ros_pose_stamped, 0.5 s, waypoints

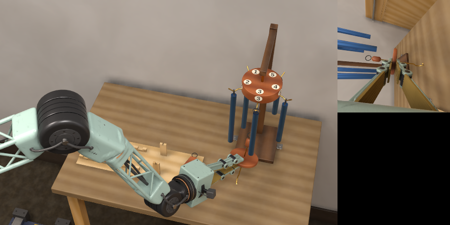R 699 -920 883, 80 -51 -31, -29 12 -95, 11. Camera -459 -1065 2414, 64 21 -74, 27 -96 -3
pose: {position: {x: 0.6989, y: -0.9199, z: 0.8832}, orientation: {x: -0.410, y: 0.698, z: -0.523, w: 0.266}}
gripper: {position: 0.0107}

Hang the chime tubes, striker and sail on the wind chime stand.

pose: {position: {x: 0.7518, y: -0.9418, z: 0.9495}, orientation: {x: -0.309, y: 0.629, z: -0.628, w: 0.337}}
gripper: {position: 0.0003}
